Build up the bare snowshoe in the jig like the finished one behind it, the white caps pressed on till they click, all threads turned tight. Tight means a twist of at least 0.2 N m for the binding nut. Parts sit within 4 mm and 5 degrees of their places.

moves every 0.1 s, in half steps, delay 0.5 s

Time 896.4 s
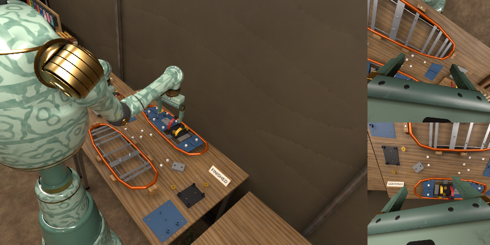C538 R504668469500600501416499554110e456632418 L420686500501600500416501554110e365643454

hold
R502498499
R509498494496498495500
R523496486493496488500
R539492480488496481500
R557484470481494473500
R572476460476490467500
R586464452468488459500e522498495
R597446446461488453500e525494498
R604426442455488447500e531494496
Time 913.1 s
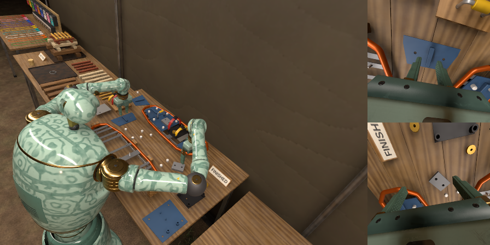C538 R537727459500600500426500433110e535688388 L431742557500600500575500567035e362695535

L499502498
L502514495501502502500
L505528491
L504538494
L501536497
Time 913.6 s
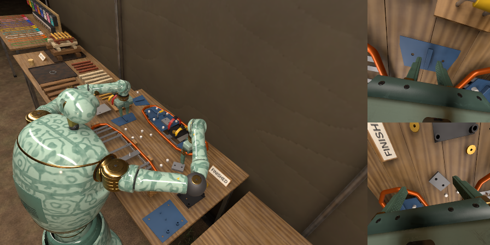C538 R538727459500600500426500433110e535688388 L431743557501600500575500567035e362696535

L498520501
L499506498
hold
hold
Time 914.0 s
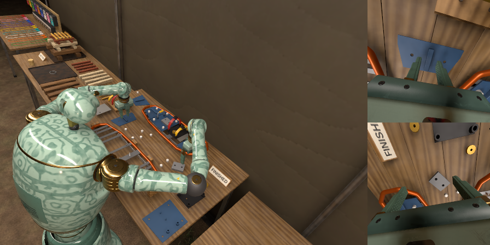C538 R538727459500600500426500433110e535688388 L432748556500600500575500566035e363699534

L498500501500500500465
hold
L500498500
hold
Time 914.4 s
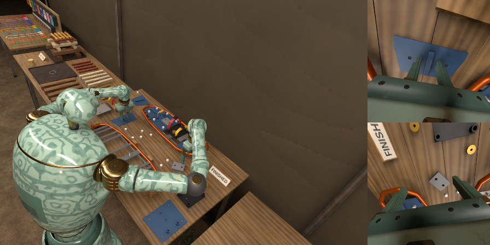C538 R538727459500600500426500433110e535688388 L432751556500600500575500566035e363700534

L499494498
L499480498
L499462498
L500442500
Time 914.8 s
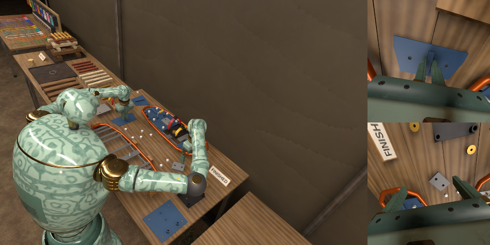C538 R538727459500600500426500433110e535688388 L432751557500600500575500566013e363700534

L498426501
L499412498
L499404498
L500400500
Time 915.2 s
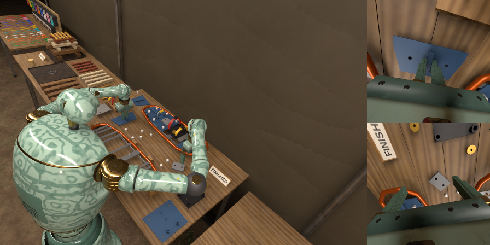C538 R538727459500600500426500433110e535688388 L432747556500600500575500566013e363698535

L500404500
L499420498
L499442498
L500468500
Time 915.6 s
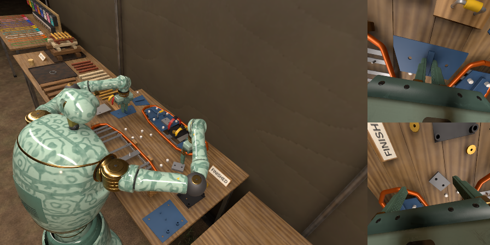C538 R538727459500600500426500433110e535688388 L432729556500600500575500566013e363687535

hold
hold
hold
hold
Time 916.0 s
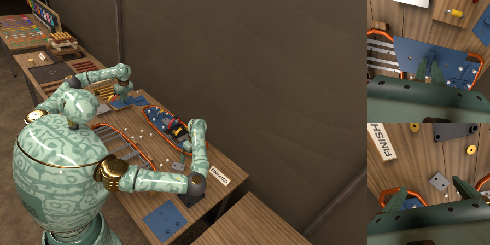C538 R538727459500600500426500433110e535688388 L432713556500600500575500566013e365676534

B500503493
B499508482
B499514469
B499519457
B499524446
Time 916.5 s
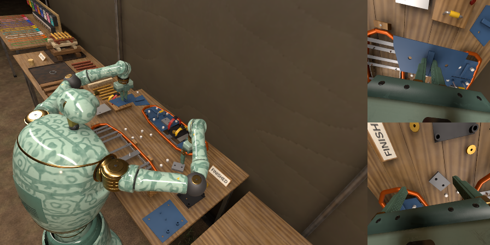C538 R538727459500600500426500433110e535688388 L432712557499600500575500566013e366675534

B499528437
L497498499 B499531430
B499532426
B499534423
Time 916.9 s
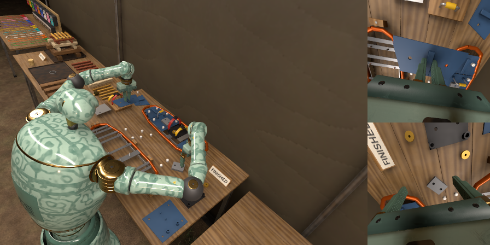C538 R537727449500600500421500439110e529688378 L440712555500600500580500560013e372675538

B499535422
B499533425
B499531429
B499529435
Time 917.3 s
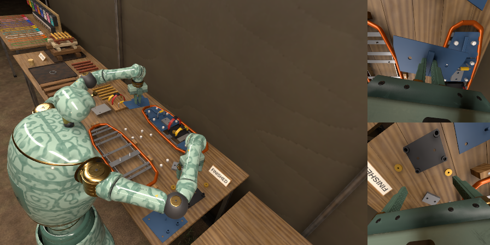C538 R533727426500600500410500456110e511688358 L459712549500600500591500542013e389675546

B499525443
B499520454
B499515465
B499510478
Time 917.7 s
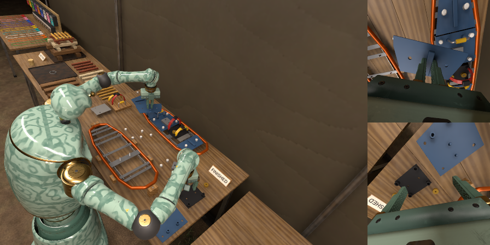C538 R523727402500600500403500477110e487688341 L478712538500600500598500521013e409675551

hold
hold
hold
hold
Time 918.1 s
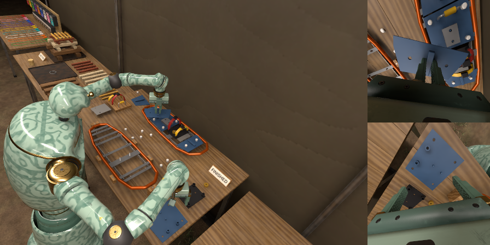C538 R514727388500600500400500491110e469688332 L489712529500600500600500507013e423675551

hold
L495502483500496500500
L490506461500492500500
L488510440500488500500
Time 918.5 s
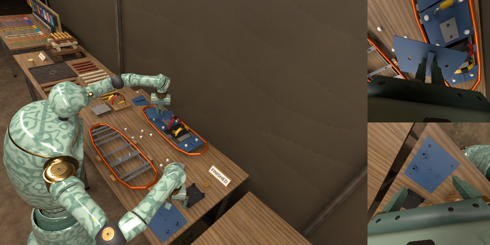C538 R513727386500600500400500493110e467688332 L490712528500600500600500505013e424675551

L485514426500484500500
L482518412500482500500
L480518404500480500500
L481520400500480500500
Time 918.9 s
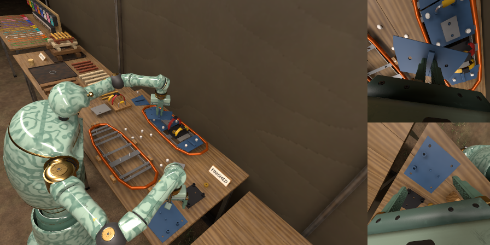C538 R513727386500600500400500493110e467688332 L489713524500600501600500508013e424675551

L481520400497480499500
L481520400497480499500
L479518401498480501500
L480518402500480500500
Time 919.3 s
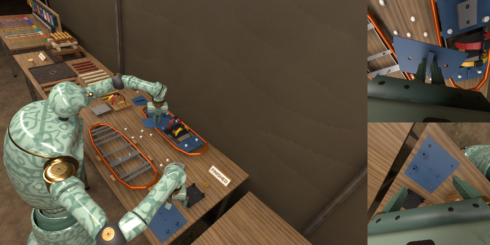C538 R513727386500600500400500493110e467688332 L486716507500600501598500521013e428674547

L482520402500478500500
L481520400500478500500
L479520401499480498500
L480520402499480498500
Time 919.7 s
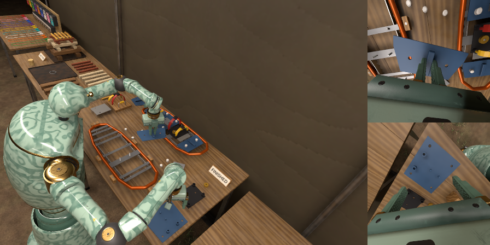C538 R513727386500600500400500493110e467688332 L482721486500600500593500536013e433672539

L480518402498480501500e523504430
L482520402498480501500
L481522406499480498500
L486522428499486498500
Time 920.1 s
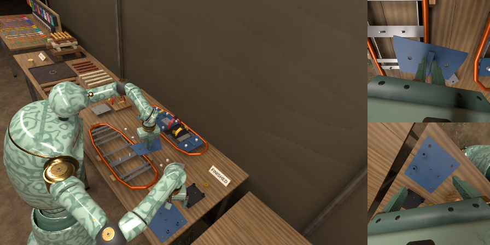C538 R513727386500600500400500493110e467688332 L478726465500600501587500550013e440670526

L490520454499492498500
L496514480498494501500
L497508493
hold
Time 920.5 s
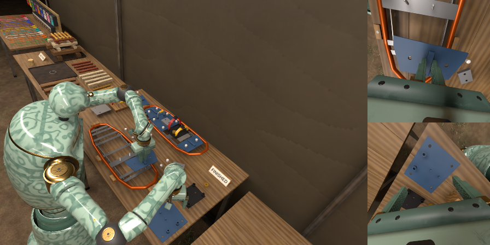C538 R513727386500600500400500493110e467688332 L474731444499600501578500562013e444671510

hold
L499498498
hold
hold
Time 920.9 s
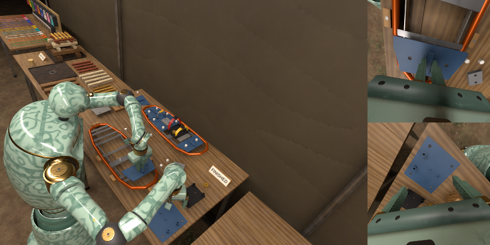C538 R513727386500600500400500493110e467688332 L473734438499600500575501566013e445672504

hold
L489502511
L482508520
L485522517
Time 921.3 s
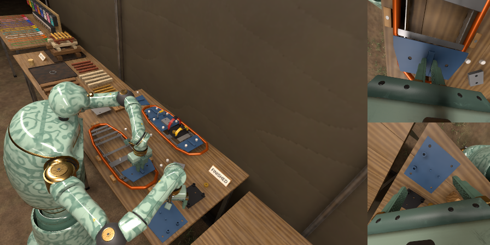C538 R513727386500600500400500493110e467688332 L473734437499600500575501566013e445672504

L491534506
L498532501
L498524501
L498518501
L497516499
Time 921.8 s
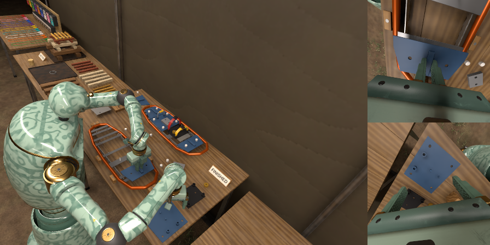C538 R513727386500600500400500493110e467688332 L471735440500600500575500566013e445673507

L499510498
L500504500
hold
hold
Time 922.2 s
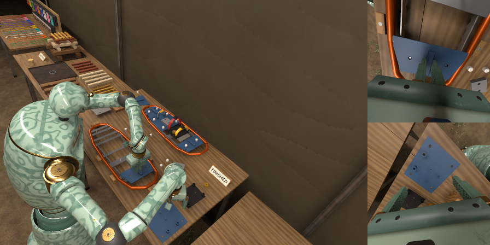C538 R513727386500600500400500493110e467688332 L471742440499600500575500566013e446677508

L498500501502500499523
hold
hold
hold
L500488500
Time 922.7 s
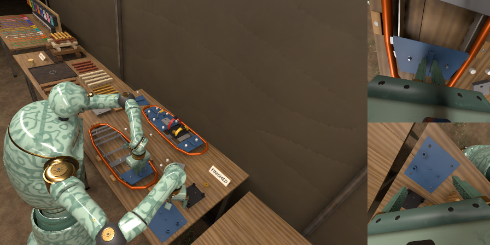C538 R513727386500600500400500493110e467688332 L471744440499600500575501566013e446678507

L500468504
L496460523500496500500
L491468553500488500500
L489482580500482500500
